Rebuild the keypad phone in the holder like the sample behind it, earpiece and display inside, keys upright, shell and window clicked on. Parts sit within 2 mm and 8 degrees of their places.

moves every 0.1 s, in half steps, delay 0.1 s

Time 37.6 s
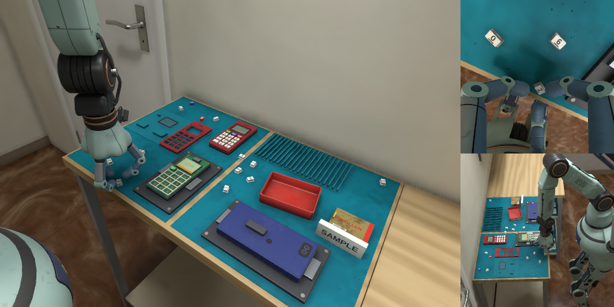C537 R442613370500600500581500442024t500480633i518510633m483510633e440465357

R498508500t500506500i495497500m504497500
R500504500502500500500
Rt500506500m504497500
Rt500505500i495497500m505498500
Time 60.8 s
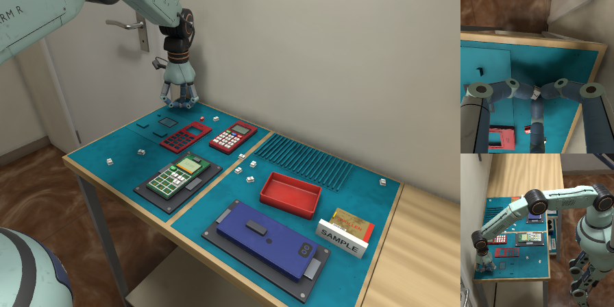C537 R467611457500600500587500549011t500486632i512507633m489506633e445511382

R501462430500490500500
R501474410500486500500
R500486396500484500500
R500494392498484500500
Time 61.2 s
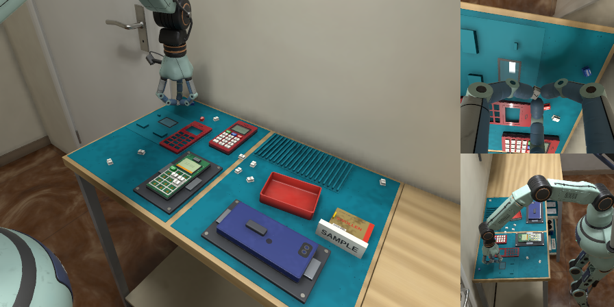C537 R467603443500600501583500555011t500486632i512507633m489506633e445492375

R500498392498486500500
R500500394498486500500
R500500392498484500500
R500500392498484500500
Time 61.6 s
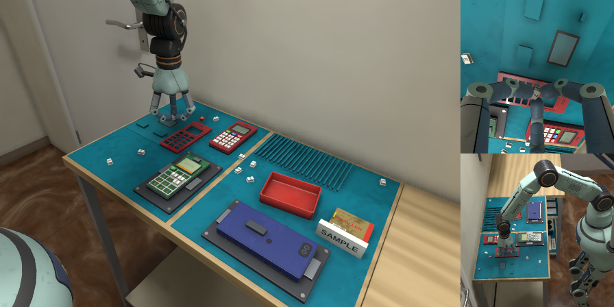C537 R467603419500600501577499564011t500486632i512507633m489506633e446476364

R500500392498484500500
R500500394498484500500
R500500394498484500500
R500500394498484500500
